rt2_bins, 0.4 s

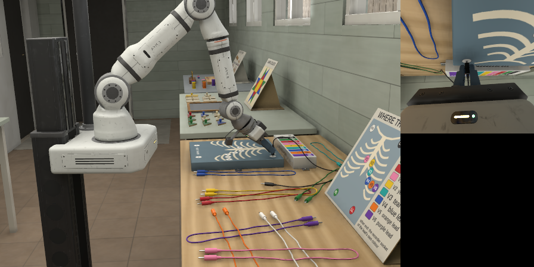R 594 151 863, 64 26 -72, -37 93 1, 11. Base. Camera 464 -1461 1312, -8 97 -23, 100 7 -3

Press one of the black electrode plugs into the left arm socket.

0 128 128 122 128 128 128 255 128 128 128
